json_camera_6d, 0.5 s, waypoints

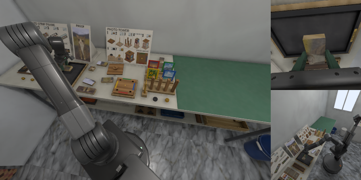R -593 -197 836, -34 51 79, -16 80 -58, 48. Camera 647, 0 -59 -81
{"arm": {"position": [-0.593, -0.197, 0.836], "rotation": [0.926, 0.325, 0.192, -0.158, 0.796, -0.585], "gripper": 0.048}}

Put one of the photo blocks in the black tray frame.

{"arm": {"position": [-0.585, -0.191, 0.843], "rotation": [0.925, 0.326, 0.194, -0.158, 0.796, -0.584], "gripper": 0.040}}
